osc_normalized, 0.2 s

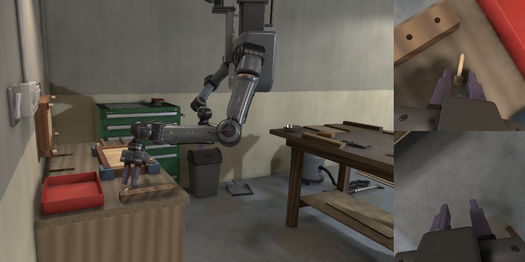R 227 -262 -1, 10 -3 -100, 4 -100 3, 35. L 521 420 30, 14 41 -90, 95 -32 0, 28. Base. Camera 272 1517 458, -1 -98 -20, -100 1 2

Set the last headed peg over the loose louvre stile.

[0.000, 0.000, 0.000, 0.000, 0.000, 0.000, 0.26, 0.000, 0.011, -0.065, 0.000, 0.000, 0.000, 0.40, 0.000, 0.000, 0.000]
